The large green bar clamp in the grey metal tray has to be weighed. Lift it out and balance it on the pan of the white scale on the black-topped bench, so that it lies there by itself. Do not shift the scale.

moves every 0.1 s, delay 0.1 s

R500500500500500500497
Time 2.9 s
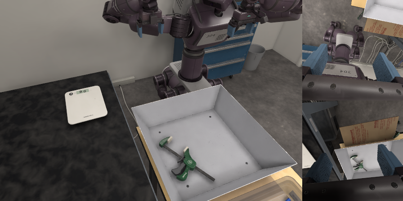C543 R500621489501600500594499535094e448616545 L608622493500600500407500464094e693589505

R501502495500505500500
R504506488500512500495
R506509481500518500500
R507510479500520500500
R507510478499520500497
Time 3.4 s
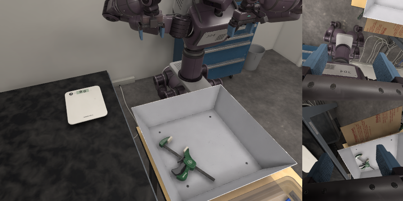C543 R502624483501600500599499515089e449611542 L608622493500600500407500464094e693589505

R507510479499520500495
R507510478500520500500
R507510478500520500497
R507511477499520500500
R507511478499520500500e502494482
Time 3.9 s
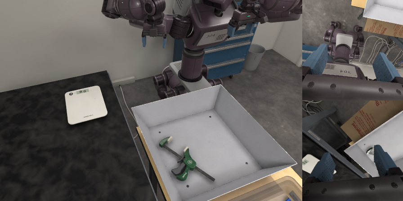C543 R505629472500600500598500480081e450605535 L608622493500600500407500464094e693589505

R507511477500521500500e501495480
R507511477500520499495
R507511476500520500500
R507511477499520500497
R508511475499520500500
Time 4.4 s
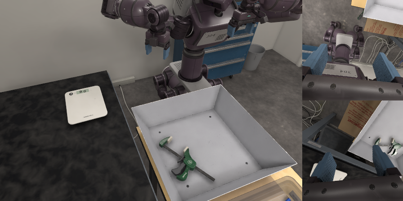C543 R508635460500600500584500446073e452602524 L608622493500600500407500464094e693589505

R508512475500520500497
R508511475500520500500
R508512475500520500497
R508512474499520500500
R508513473499520500497
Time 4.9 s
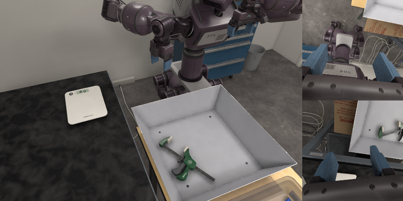C543 R512641447500600500561500420067e455601511 L608622493500600500407500464094e693589505

R509513472500520500500
R509513472500520500497
R509513472500521500500
R509513471499521500496
R509514470499520500500
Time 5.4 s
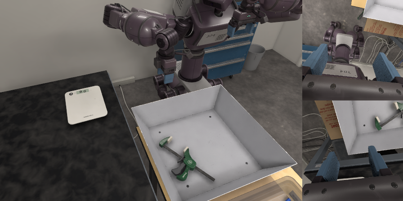C543 R516647433500600500529500404057e459604497 L608622493500600500407500464094e693589505

R509516470500520500496
R509517469500520500500
R510518469500520500496
R510519468499520500500
R510521468500520500496
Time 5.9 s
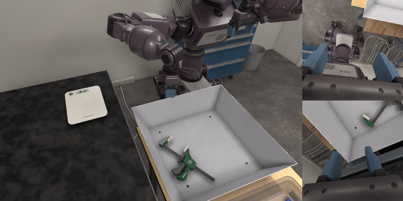C543 R521656417500600500494500400049e465610483 L608622493500600500407500464094e693589505

R510524467500520500500e516513473
R511526466500520500495e518511474
R511528466499520500500e519512475
R511531466499520500496e520519474
R511537465499520500500e521520475
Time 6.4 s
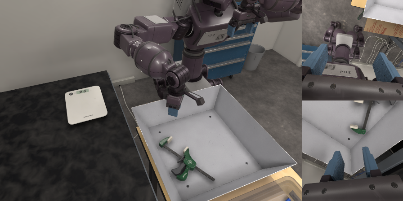C543 R526670400500600500460500408036e474617469 L608622493500600500407500464094e693589505

R511541466500520500500
R510545469500518500500
R509549473499515500500
R506548479499510500500
R505540486
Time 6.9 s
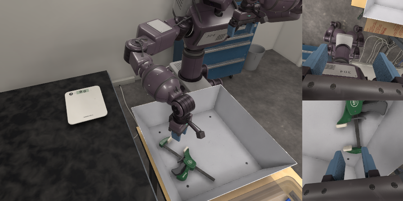C543 R530693386499600500436500424036e486629458 L608622493500600500407500464094e693589505

R503525493
R501511497
hold
hold
R500502501
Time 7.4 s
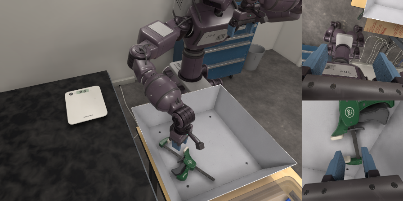C543 R531699384500600500435500424036e488633456 L608622493500600500407500464094e693589505

R498509501
R496518501
R494529501500499499500
R494535501
R495535501
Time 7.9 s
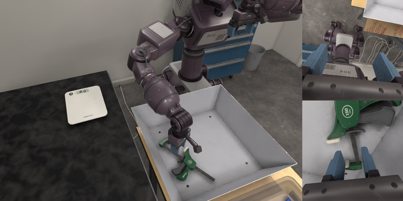C543 R529709385500600500436500423036e488637456 L608622493500600500407500464094e693589505

R497531500500500500500
R499525501
R500518500
R500510500
hold
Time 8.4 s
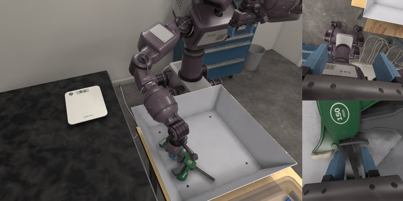C543 R528721385500600500436500423036e489643456 L608622493500600500407500464094e693589505

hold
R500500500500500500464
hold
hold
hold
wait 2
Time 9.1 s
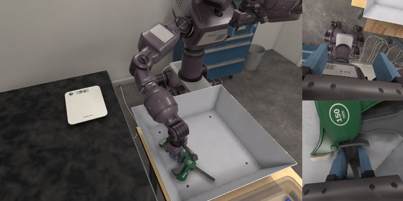C543 R528721385500600500436500423013e490643456 L608622493500600500407500464094e693589505

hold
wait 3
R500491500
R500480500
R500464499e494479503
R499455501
